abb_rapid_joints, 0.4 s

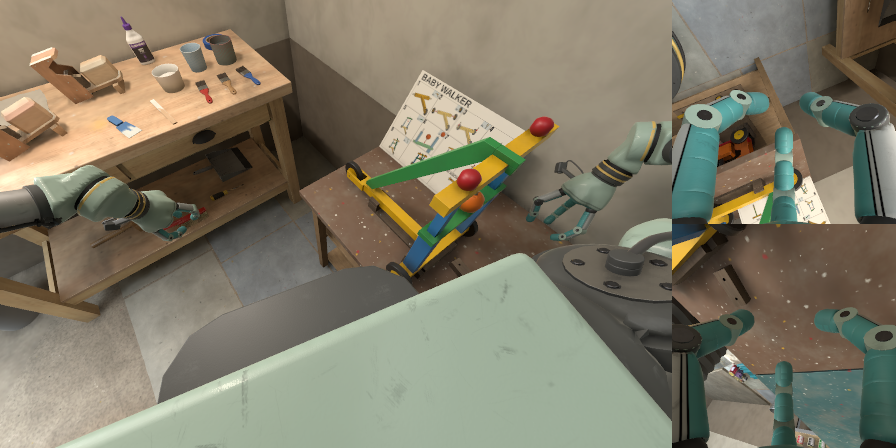R joints 54 95 -92 68 -81 86 -110, 202 -657 179, -10 34 -93, -71 -68 -17, 60, tips 0 -37 147, 33 19 146, -33 19 147. L joints 94 42 -125 99 -119 46 85, 560 217 178, 31 -18 -93, 84 51 18, 32, tips 0 24 147, 21 -12 147, -21 -12 147. Torso joints 482. Base. Camera 88 -27 742, 48 -19 -86, -37 -93 0
T_ROB_R: MoveAbsJ [54.0,95.0,-92.2,68.0,-81.5,86.5,-109.5], vmax, fine, tool0;
T_ROB_R: g_MoveTo 59.7;
T_ROB_R: Set_thumb [0.0,-37.5,146.7];
T_ROB_R: Set_index [33.0,19.2,146.5];
T_ROB_R: Set_middle [-32.9,18.9,146.8];
T_ROB_L: MoveAbsJ [93.9,41.7,-124.9,98.9,-119.4,45.8,84.9], vmax, fine, tool0;
T_ROB_L: g_MoveTo 32.3;
T_ROB_L: Set_thumb [0.0,24.4,147.1];
T_ROB_L: Set_index [20.8,-11.8,146.8];
T_ROB_L: Set_middle [-20.8,-12.2,146.9];
Set_torso [481.6];
Set_base [0.0,0.0,0.0];

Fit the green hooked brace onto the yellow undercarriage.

Stop;
